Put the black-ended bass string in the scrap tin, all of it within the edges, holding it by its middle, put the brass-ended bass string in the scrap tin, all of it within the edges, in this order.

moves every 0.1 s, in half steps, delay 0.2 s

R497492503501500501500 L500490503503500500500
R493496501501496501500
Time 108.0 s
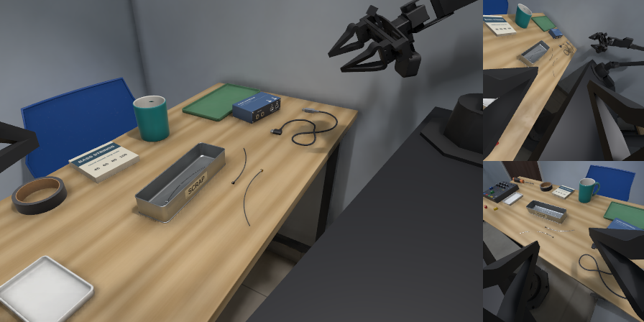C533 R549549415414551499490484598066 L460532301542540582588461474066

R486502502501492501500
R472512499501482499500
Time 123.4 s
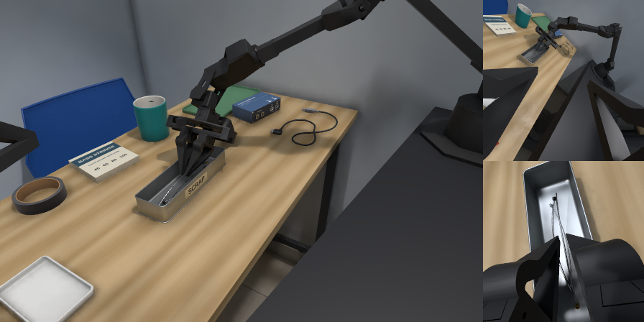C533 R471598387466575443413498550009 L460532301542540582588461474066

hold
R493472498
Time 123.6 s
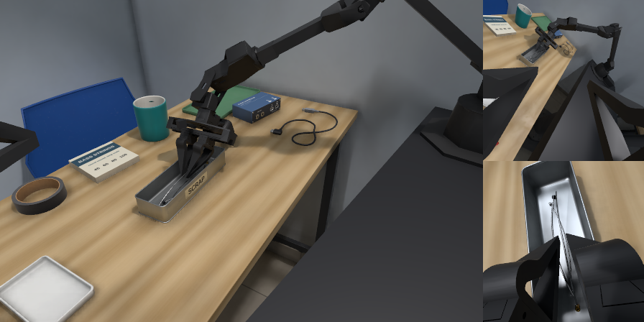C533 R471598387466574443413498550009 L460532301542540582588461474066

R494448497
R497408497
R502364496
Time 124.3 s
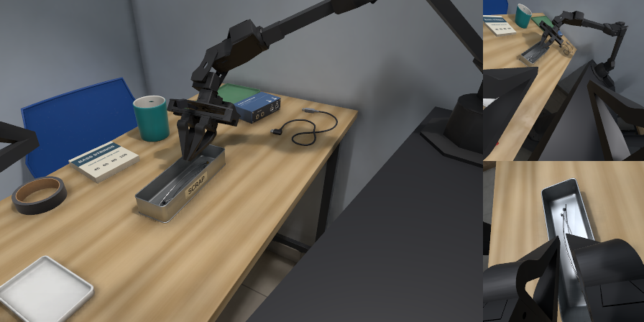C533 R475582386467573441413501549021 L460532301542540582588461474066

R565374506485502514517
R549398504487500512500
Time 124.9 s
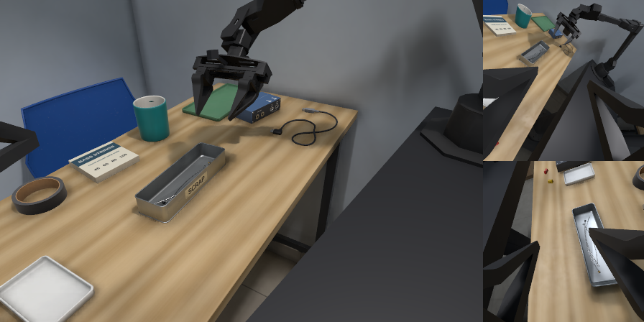C533 R488564386464566434413502549066 L460532301542540582588461474066

hold
hold
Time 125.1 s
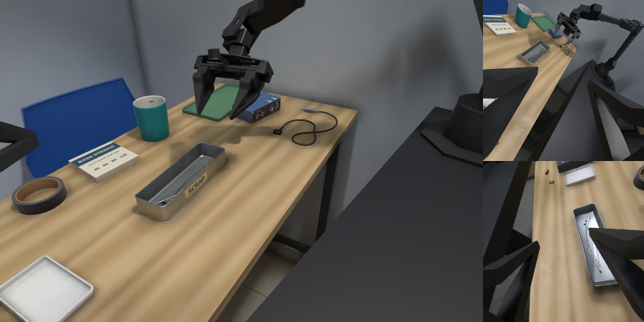C533 R488564386464566434413502549066 L460532301542540582588461474066

hold
hold
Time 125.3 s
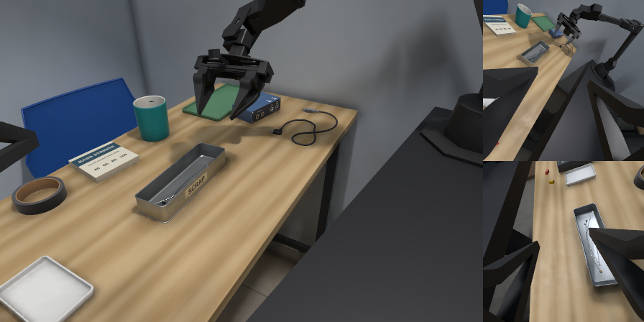C533 R488564386464566434413503549066 L460532301542540582588461474066

hold
hold
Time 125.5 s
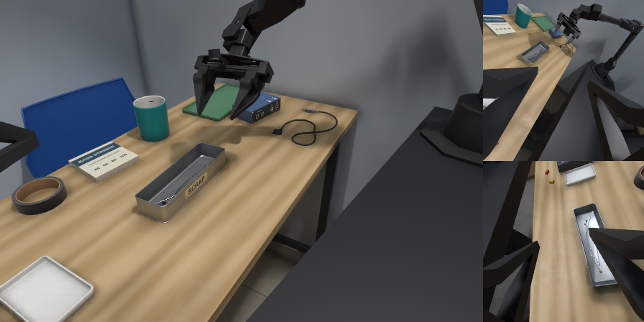C533 R488564386464566434413503549066 L460532301542540582588461473066

hold
hold
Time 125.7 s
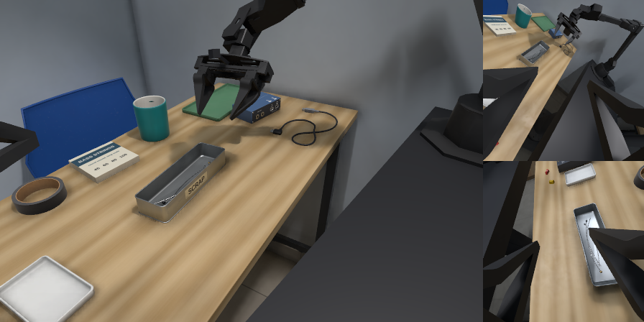C533 R488564386464566434413503549066 L460532301542540582588461473066

done
